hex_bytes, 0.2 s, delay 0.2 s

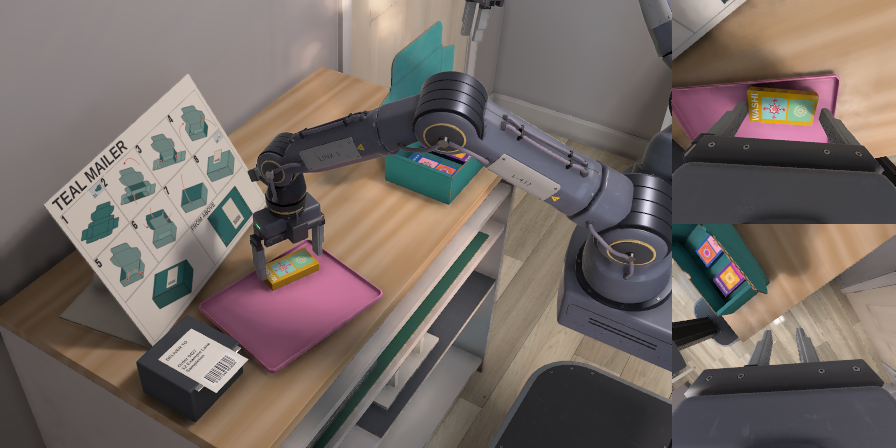R 297 854 1651, -14 97 -21, -44 12 89, 34. L -87 1005 1080, 0 100 0, 84 0 55, 106. Base. Camera 1040, 0 65 76, 100 0 0

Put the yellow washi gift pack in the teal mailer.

800800800800800800B1A7FD80181A8008008000A1800800800
